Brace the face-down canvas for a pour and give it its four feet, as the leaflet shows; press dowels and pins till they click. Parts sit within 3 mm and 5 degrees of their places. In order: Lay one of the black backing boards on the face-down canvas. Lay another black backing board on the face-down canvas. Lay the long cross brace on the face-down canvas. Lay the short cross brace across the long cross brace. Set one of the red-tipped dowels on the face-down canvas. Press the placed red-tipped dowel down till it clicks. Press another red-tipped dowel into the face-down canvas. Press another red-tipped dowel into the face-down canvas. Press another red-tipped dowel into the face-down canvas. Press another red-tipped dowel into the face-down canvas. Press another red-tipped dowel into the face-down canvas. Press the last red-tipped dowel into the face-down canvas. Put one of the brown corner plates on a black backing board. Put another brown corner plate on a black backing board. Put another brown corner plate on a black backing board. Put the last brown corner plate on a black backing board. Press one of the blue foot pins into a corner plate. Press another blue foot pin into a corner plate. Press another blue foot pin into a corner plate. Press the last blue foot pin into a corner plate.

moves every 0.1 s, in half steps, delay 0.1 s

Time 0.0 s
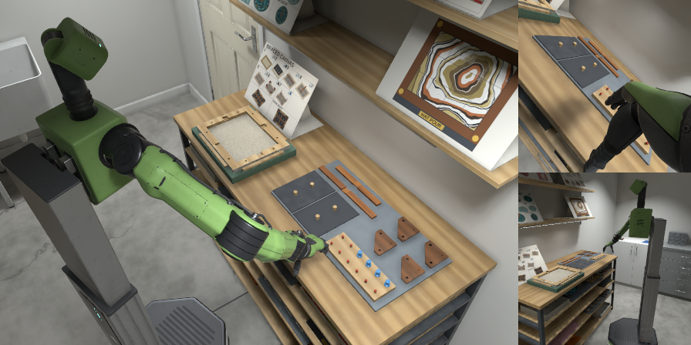C544 R520792452500600500566500575096t515488623i521606624m504606625r487607622e478686397

hold
R494500513504506493500
R487500531511516483500
R482500547513524478500
R481500557513526478500
R485500573511528478500
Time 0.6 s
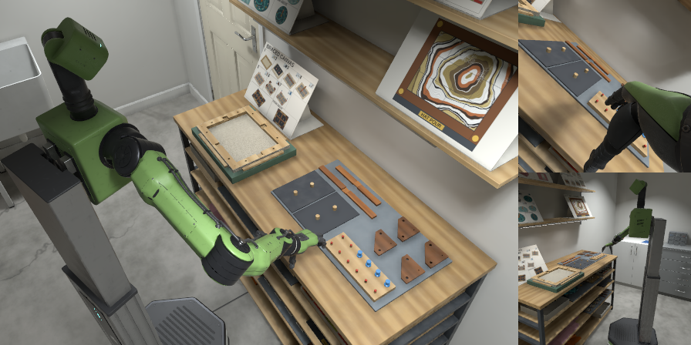C544 R518792460513599506575486565096t515488623i521606624m504606625r487607622e469698391

R494502590508530484500
R503504604504528491500
R511502610501524498500
R516498613500518504500
R521494608497514510500
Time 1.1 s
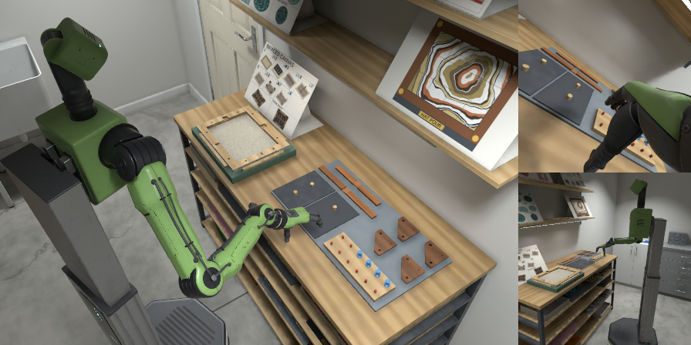C544 R518792486524597506587476543096t515488623i521606624m504606625r487607622e447741405

R523486604497510512500
R523480603497506514500
R523474603497502514500
R522470600497500516500
R520464596497498516500
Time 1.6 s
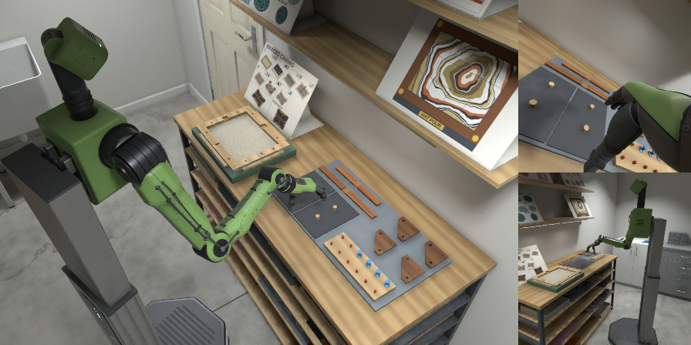C544 R525787517509600501592491538096t515488623i521606624m504606625r487607622e452754451

R518460591497498516500
R512470566498498513500
R504486529
hold
hold
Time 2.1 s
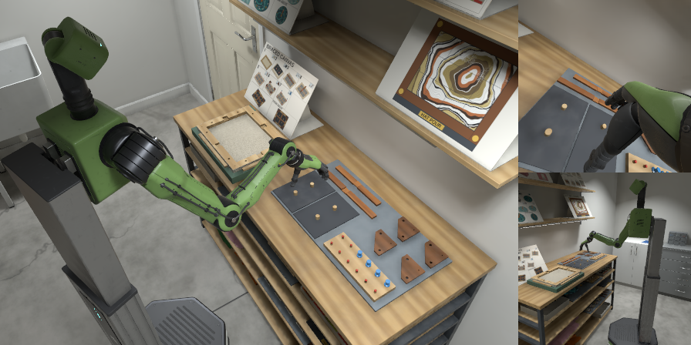C544 R527781531500600499592500540096t515488623i521606624m504606625r487607622e457750467

hold
hold
R501500503
R502500501
hold
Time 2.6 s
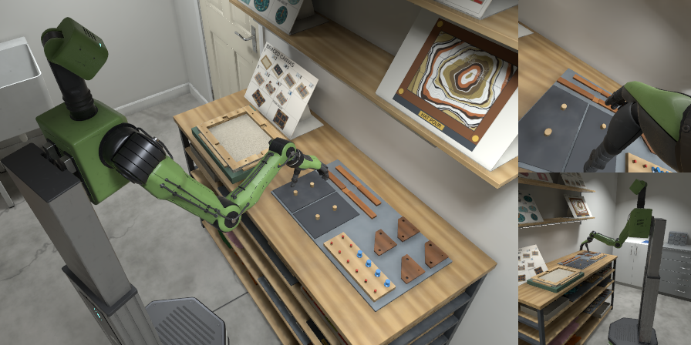C544 R527781531500600500592500540096t515488623i521606624m504606625r487607622e457750467

R500500500
hold
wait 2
R500500500r500498500
Ri501500500m501500500r500475500
Ri502500500m502500500r501445484
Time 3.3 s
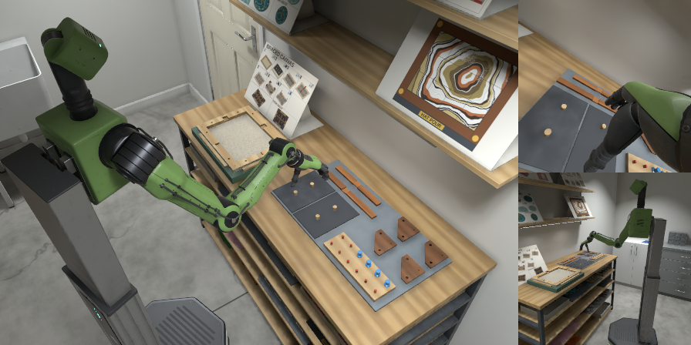C544 R528781531500600500592500540096t515488623i521606624m504606625r488605622e457750467

Rr502440459
Ri502500500r502461446
Rr501488463
Rr501499483
Rr501500495
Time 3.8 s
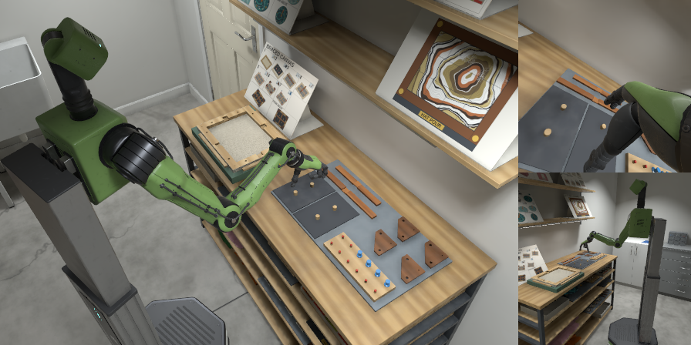C544 R528781531500600500592500540096t515488623i524605624m506606625r490541569e457750467

R500502500
R500510500r500500499e500510500
R500526500e500526500
R500540500e500540500
R499550502e498544499
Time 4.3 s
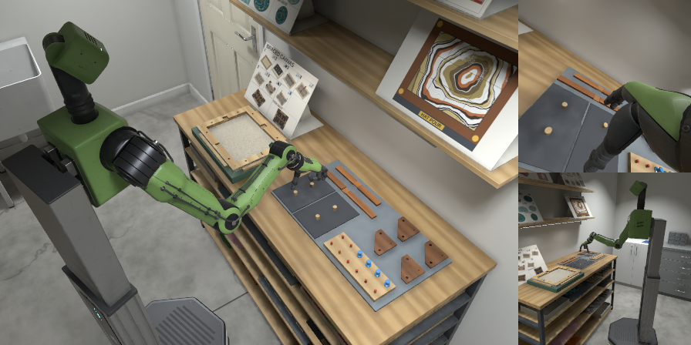C544 R528785531500600500592500540096t515488623i524605624m506606625r490540566e457753467

R499550502e498544499
R497546501e498544499
R498544499e500542500
R500540500e500540500
R500530500e504538502
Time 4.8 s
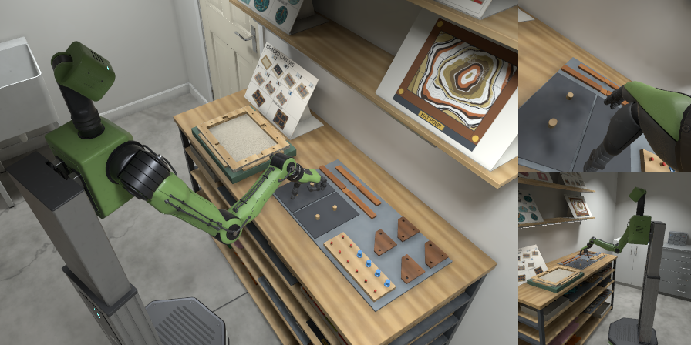C544 R527799531500600500592500540096t515488623i524605624m506606625r490540566e457767467

Re504524502
hold
hold
hold
R500502500
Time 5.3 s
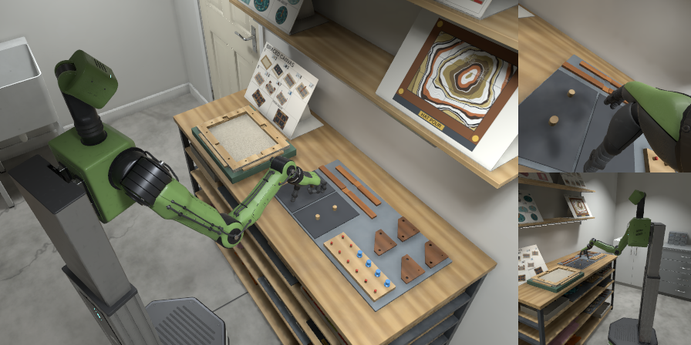C544 R527801531500600500592500540096t515488623i524605624m506606625r490540566e457770467

B501500501
B506500510
B516500525
R502502505 B524501537
B524501537
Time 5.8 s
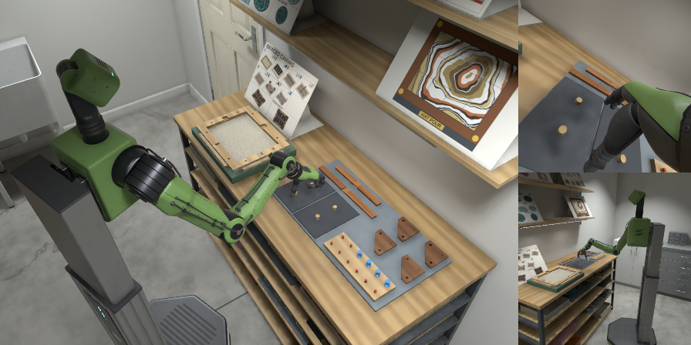C544 R527801545500600500589500546096t515488623i524605624m506606625r490540566e461770478

R501504507 B516500524
R496498495
R494492487
hold
hold
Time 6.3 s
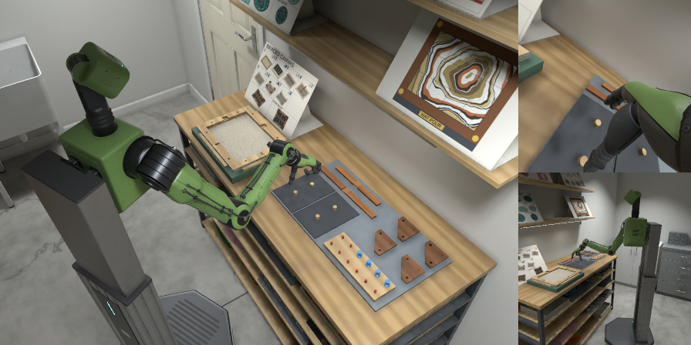C544 R526800554500600500587500549096t515488623i524605624m506606625r490540566e463770484

hold
hold
hold
hold
hold
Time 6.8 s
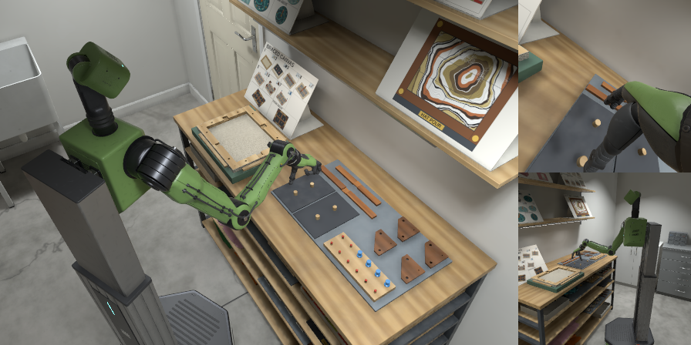C544 R526801555500600500587500549096t515488623i524605624m506606625r490540566e463770484

hold
E492495
E471484
E446470
E434463
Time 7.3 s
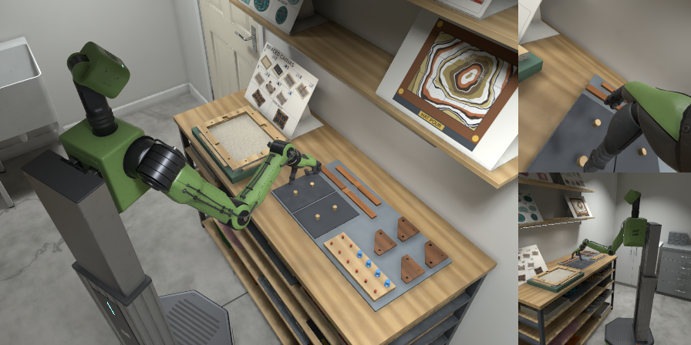C544 R526801555500600500587500549096t515488623i524605624m506606625r490540566e463770484

E444469
hold
hold
hold
hold
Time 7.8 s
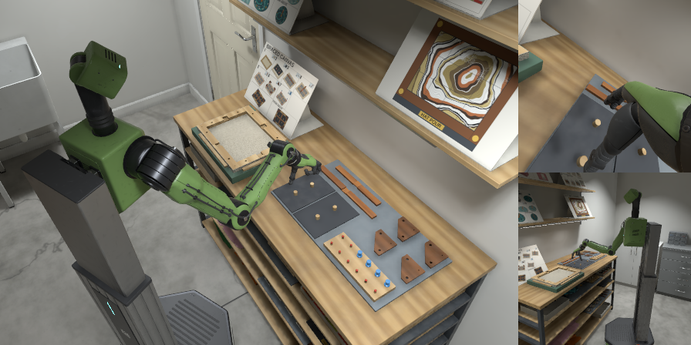C544 R526801555500600500587500549096t515488623i524605624m506606625r490540566e463770484

hold
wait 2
R500524494499496498500
R499548489499494498500
R500552492498496499500
R499544498500498500500
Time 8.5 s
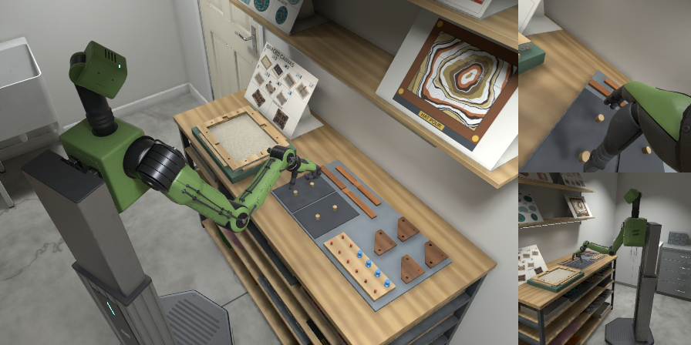C544 R526809553501600499586500552096t515488623i524605624m506606625r490540566e461771482

R498534499
R498526499
R500518500500500500500
R500512500
hold
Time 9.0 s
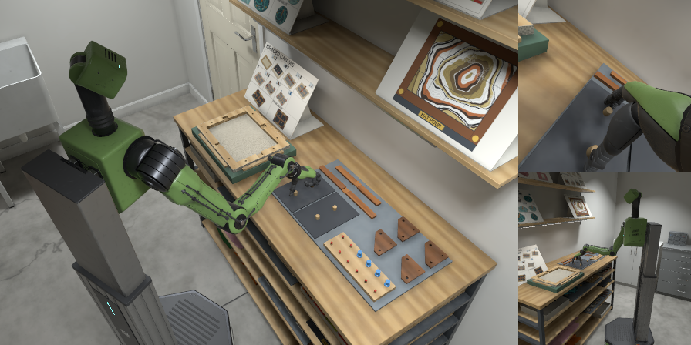C544 R526815553501600499585500552096t515488623i524605624m506606625r490540566e460772482

R500502500
hold
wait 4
R498498499
hold
hold
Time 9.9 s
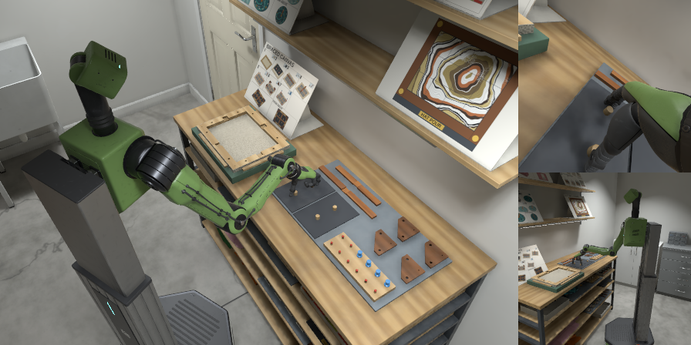C544 R526816553501600499585500552096t515488623i524605624m506606625r490540566e460772482

hold
Rt500505501i500492501m500495500
hold
Ri500493501m500495500
Rt500507500i500495500m500495500
Ri500495500m500495500
Rt500501500i500501500m501500500
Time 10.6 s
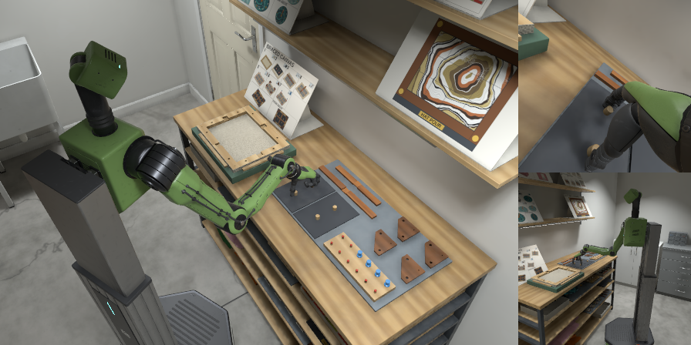C544 R526816553501600499585500552090t515493624i524597626m506600625r490540566e460772482

Rt500505501i499500500m501498500r500500499
Rt500510502i499497501m501495500r500500497
Rt500514502i499493501m500493500
Rr500500497
R500494500m500492501r500500497
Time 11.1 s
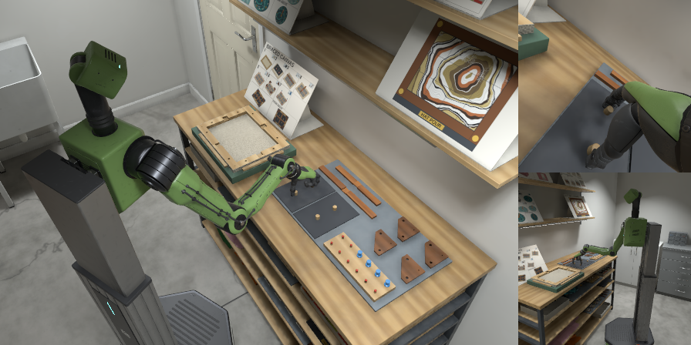C544 R526816553501600499585500552087t515496624i524596626m506600625r490540564e460772482

R501484502m501491501
R502470501r500500497
R500458500
R501454488498506499500r500501497
R504456468498514501500
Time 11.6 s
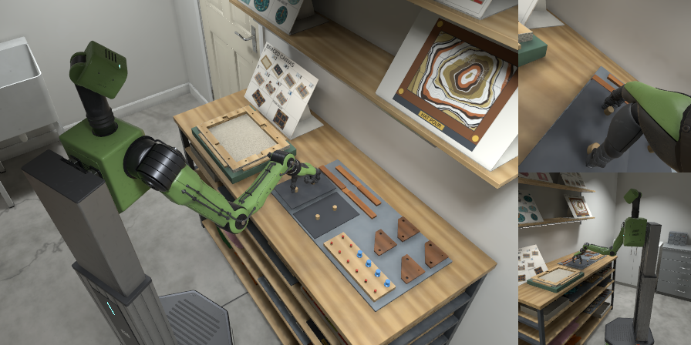C544 R526810553501600499585499552085t515497624i525593626m505601625r490540560e461772482

R508466448499524504500
R509482436498530506500r500501498
R509492430498532506500
R509492430498534506500
R507492429497534503500
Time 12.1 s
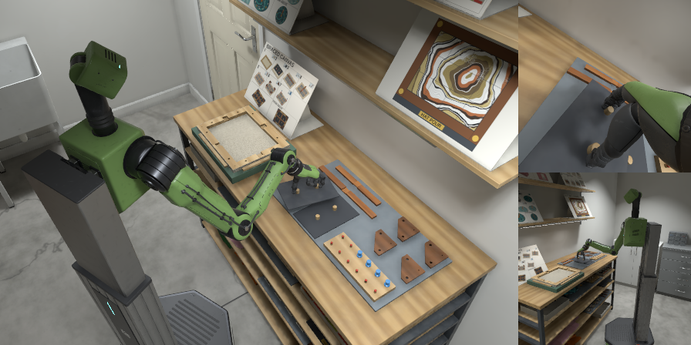C544 R528802537497600498596504529085t515497624i525593626m505601625r490542556e465771470

R507488429498534501500
R504486431498534501500
R502484432498536499500
R501482434499534498500
R501478436499534496500
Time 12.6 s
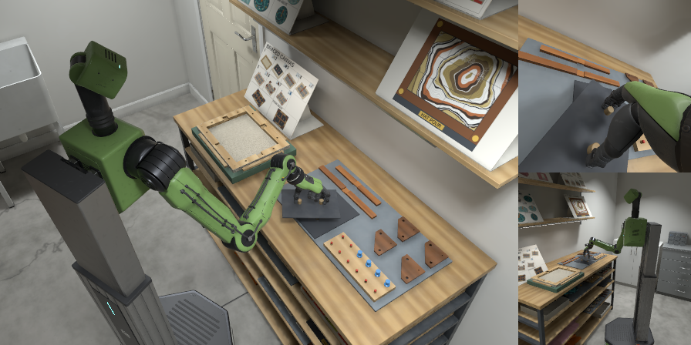C544 R529799520495600499600505499085t515497624i525593626m505601625r490542556e468769460

R499478435499534496500
R498476437500534494500
R498480452500526494500
R498490477499512498500
hold
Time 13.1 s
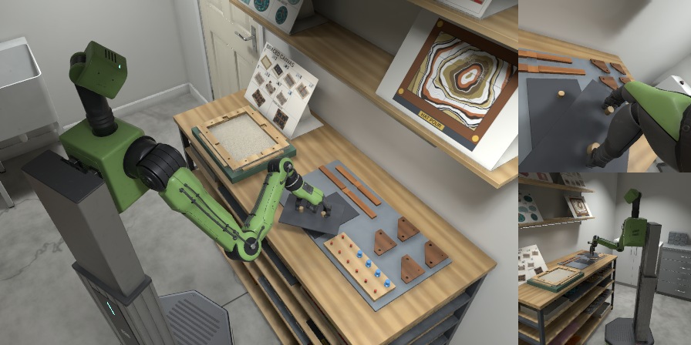C544 R529793504501600499595499468085t515497624i525593626m505601625r490542556e471765448

Rt499512501i498497500m503490500r500501500
hold
B500500503
B502500510
B504500522
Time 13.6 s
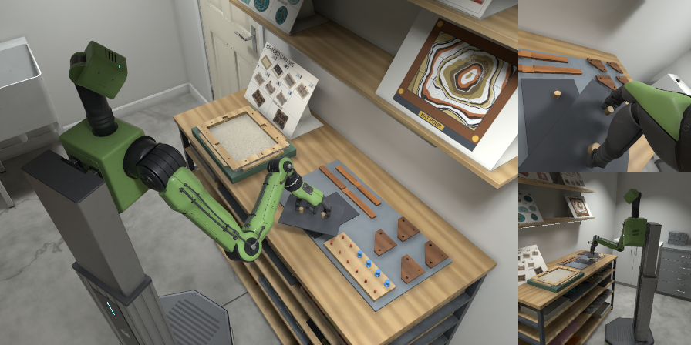C544 R528793504500600499595499468085t515497624i525593626m506600625r490543556e472765449

R501500504 B506500535
B508500546
B509500555
B511501564
R497498501 B512501570
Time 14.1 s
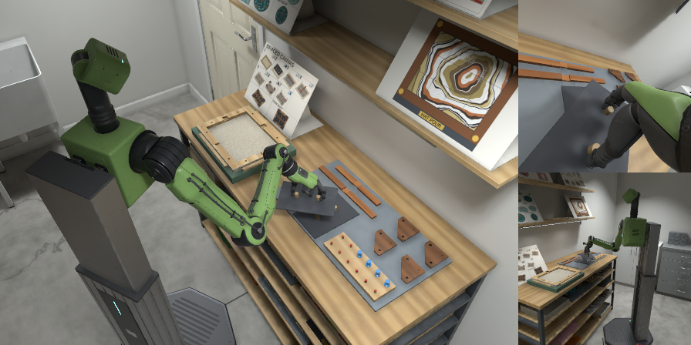C544 R525793527500600499598499481085t514497624i525593626m506600625r490543556e476765464

Rt501512501i497498500m502491500 B513501575
B513501578
R499500502 B514501581
B514501580
B514501578
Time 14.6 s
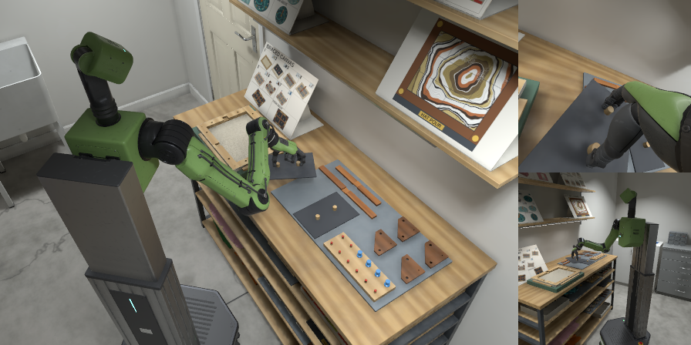C544 R509793571500600499600500509085t515497624i524593626m506601625r490543556e478765498

B513501573
B512501568
R499498499 B510501560
B509501551
B507501539
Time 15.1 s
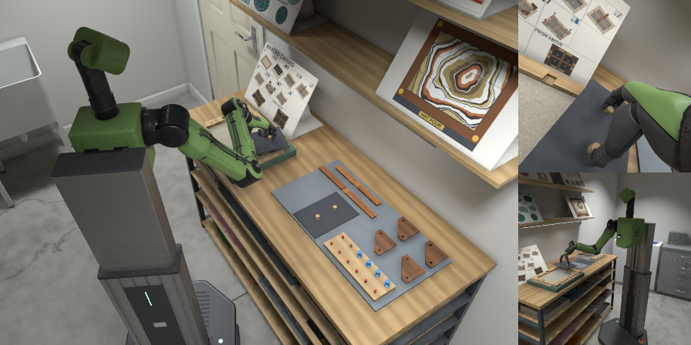C544 R482793608501600499594500534085t515497624i524593626m506601625r490543556e472765529

B505500528
R501500497 B503500516
R502500496
hold
hold
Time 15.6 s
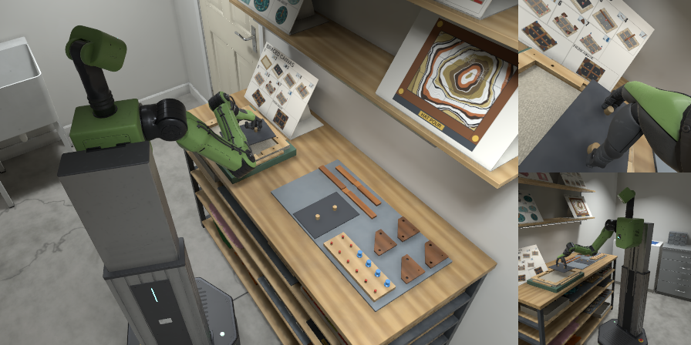C544 R470793619501600499590499543085t515497624i524593626m506601625r490543556e468765540

hold
hold
R502500496500488496500
R507504491499478491500
R506518490501482495500
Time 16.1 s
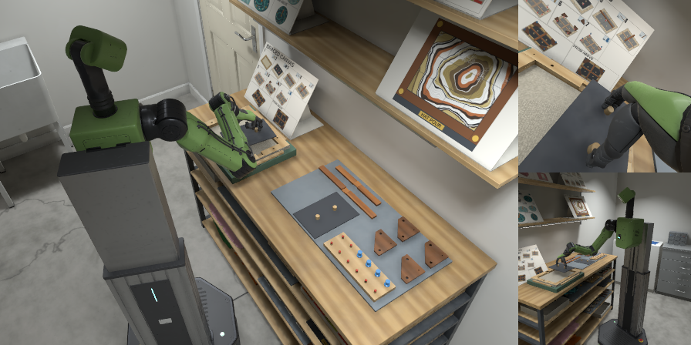C544 R471794618504600499588497548085t515497624i524593626m506601625r490543556e470765537

R503528493502490499500
R500522500
R498508501
R497500502
hold
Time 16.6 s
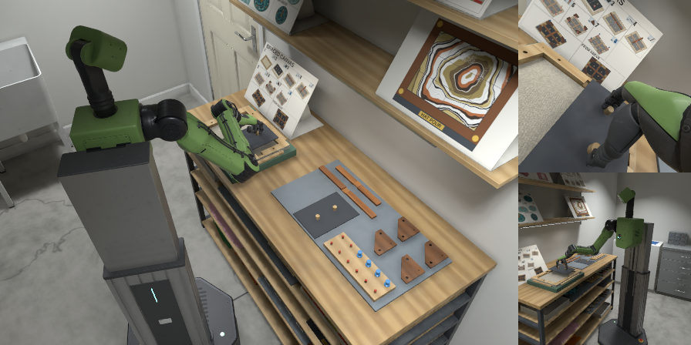C544 R472798618505600500584496554085t515497624i524593626m506601625r490543556e470765534

R499500498500500500500
R498506497
R496514493499500503500
R497518495
R499518498
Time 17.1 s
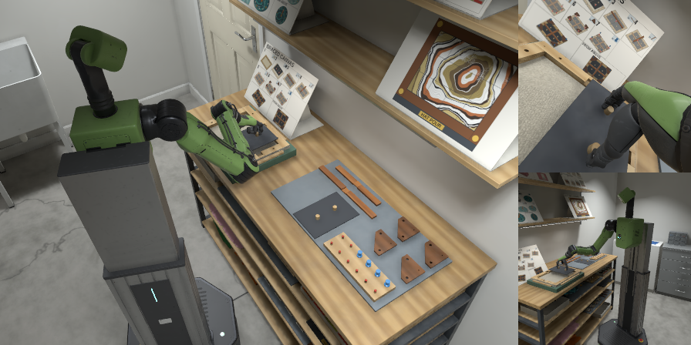C544 R471800617504600500584497554085t515497624i524593626m506601625r490543556e470766532

R500516500
R499512498501500502500
R500512500
R500512500
R500512500498500501500
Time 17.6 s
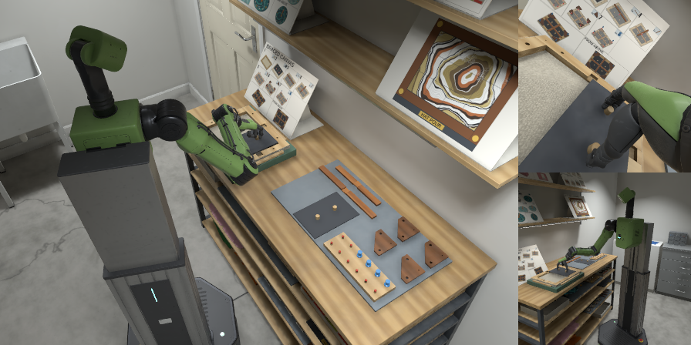C544 R472804617502600500584498554085t515497624i524593626m506601625r490543556e469767531

R500512500
R498508501
R499506498501500502500
hold
hold
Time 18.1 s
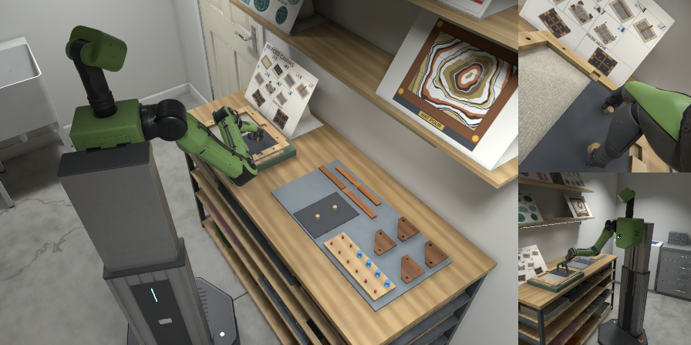C544 R471807617501600500584499554085t515497624i524593626m506601625r490543556e469767531

R500500500
hold
Rt500508501m502493500
Rt500503500i499499500m501498500
Rt500499500i500501500m500501500
Rt500498500i500503500m500502500
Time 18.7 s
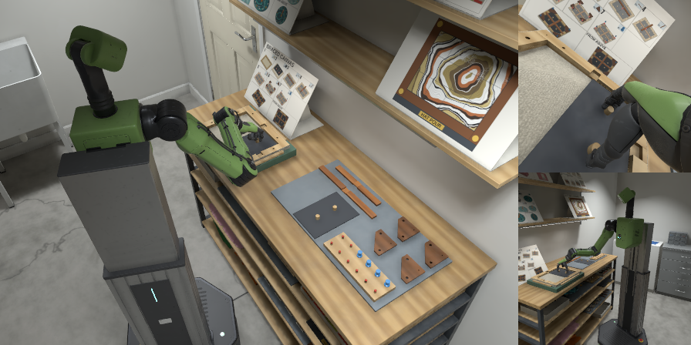C544 R472807616501600500584499554086t515496624i524593626m506601625r490543556e469767531

Rt500497500i500504500m500503500
Rt500496500i500505500m500504500
Rt500493499i500509499r500498504
Ri499508499m501502500r500497506
Rr500497507
Rr500499506
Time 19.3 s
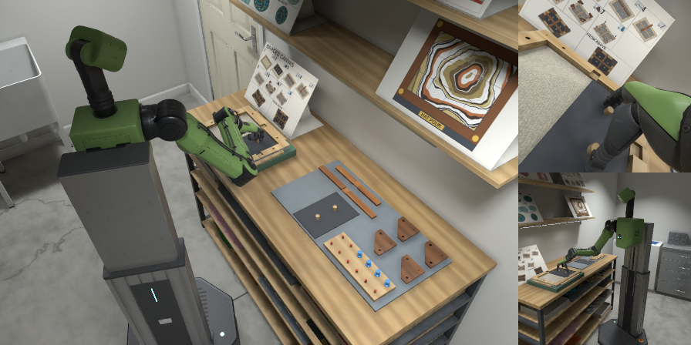C544 R472807616501600500584499554096t515488623i524605625m506607625r490541561e469767531

R500498500
R500490500499500498500
R500480500r500500501
R498470501501500497500
R501462506501502497500
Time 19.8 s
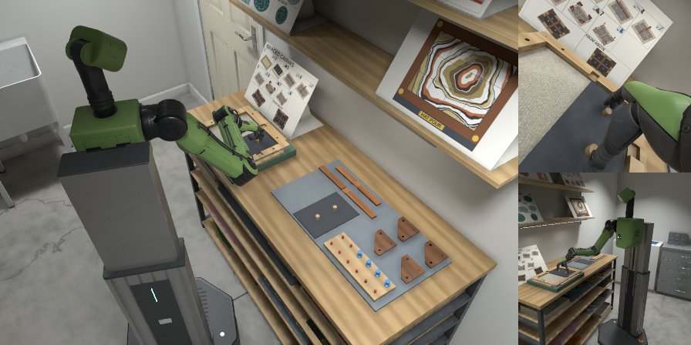C544 R472805616502600499584499554096t515487623i523604625m506607625r490540565e469767531

R515464521500506496500
R531470540501510497500
R544480558500516500500
R553486569499520503500
R554488568500520504500
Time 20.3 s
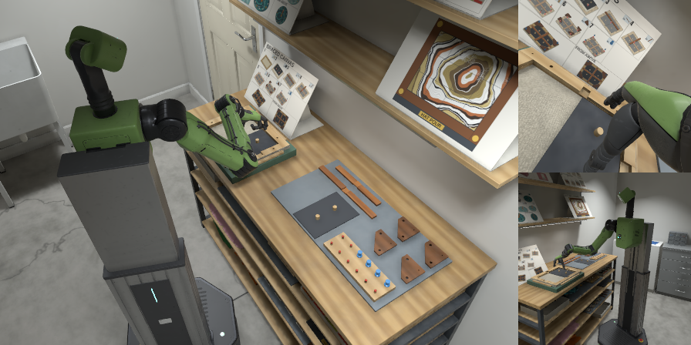C544 R478797625504600500588496547096t515487623i523604625m506607625r490540566e469764541

R551486558503520505500
R532490534502512503500
hold
hold
hold
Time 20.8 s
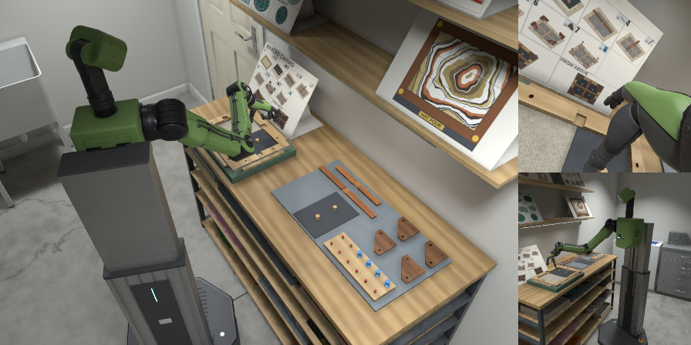C544 R487794637500600499594500535096t515487623i523604625m506607625r490540566e467759555

hold
hold
R502500499 B498500504
B491500513
B481500525
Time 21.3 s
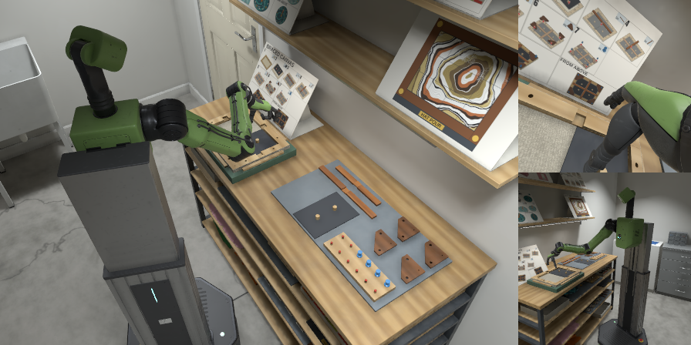C544 R487795637501600500593499536096t515487623i523604625m506607625r490540566e467759554

R498496497 B471499538
B462498549
B455498558
R499498498 B450497564
B446497571
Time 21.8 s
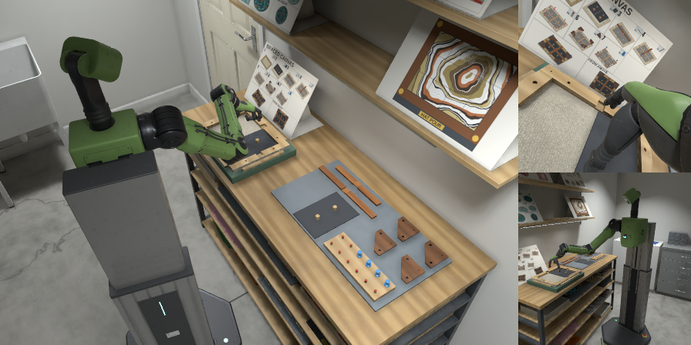C544 R464794634501600500585499552096t515487623i523604625m506607625r490540566e458759549

B444496573
R500500500 B444496573
B447496570
B450497565
B456497558
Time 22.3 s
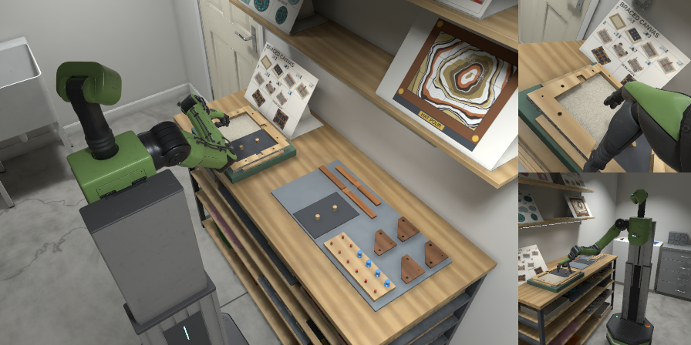C544 R430794623501600500568500574096t515487623i523604625m506607625r490540566e449759539

B463498549
B471499537
R500502502 B480499524
B491499512
R500502502 B495499499
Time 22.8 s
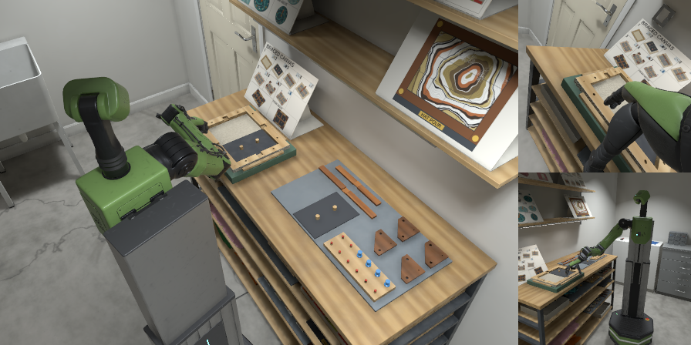C544 R416794613501600500556499583096t515487623i523604625m506607625r490540566e446759534

B489500486
B479500472
R508496494 B469501458
B460502445
R506498496 B452502436
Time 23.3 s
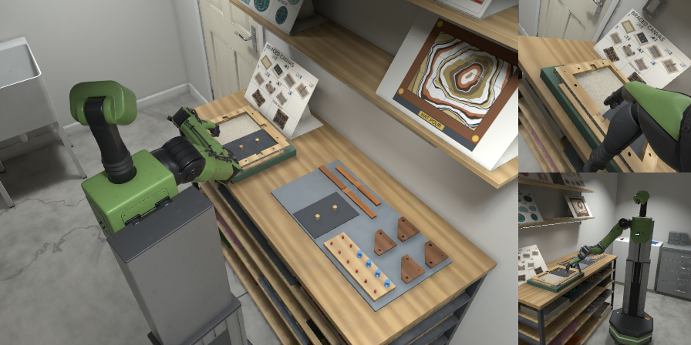C544 R439795604501600500564499577096t515487623i523604625m506607625r490540566e466759519

B447503430
R500498498500502500500 B444504424
B443504422
B443504425
B446504428
